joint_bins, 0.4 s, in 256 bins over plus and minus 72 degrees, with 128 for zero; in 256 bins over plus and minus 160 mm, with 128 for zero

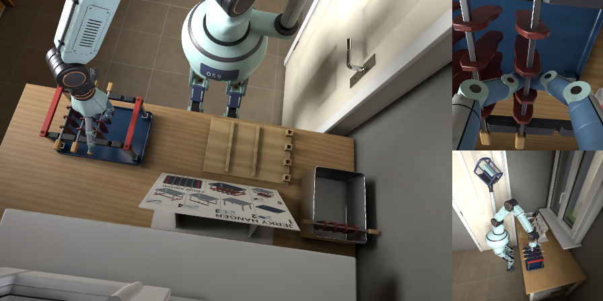R joints 43 33 104 10 36 -117, 372 -341 155, 7 0 -100, 41 91 2, 71, tips 0 -10 147, 7 5 147, -97 56 127. Torso joints 306. Base. Camera 689 14 993, -32 6 -95, -14 99 10

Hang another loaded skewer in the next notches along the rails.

128 128 128 128 128 128 142 128 118 129 136 134 130 128 128 128 128 128 128 128
